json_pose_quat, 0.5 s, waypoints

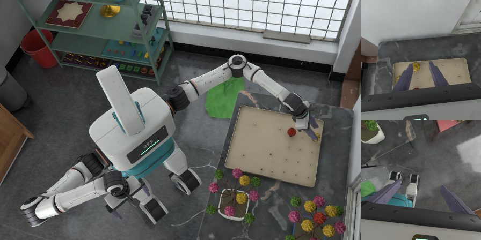R 300 -199 329, 0 0 -100, 0 -100 0, 128. L 526 643 144, 40 29 -87, 60 -80 1, 51. Base. Camera 865 -186 1671, -47 23 -85, 63 76 -14
{"right": {"position": [0.300, -0.199, 0.329], "rotation": [0.001, -1.000, 0.000, 0.000], "gripper": 0.128}, "left": {"position": [0.526, 0.643, 0.144], "rotation": [0.078, -0.918, -0.304, -0.243], "gripper": 0.051}, "base": [0.000, 0.000, 0.000]}

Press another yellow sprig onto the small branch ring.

{"left": {"position": [0.524, 0.677, 0.097], "rotation": [0.080, -0.917, -0.303, -0.248]}}
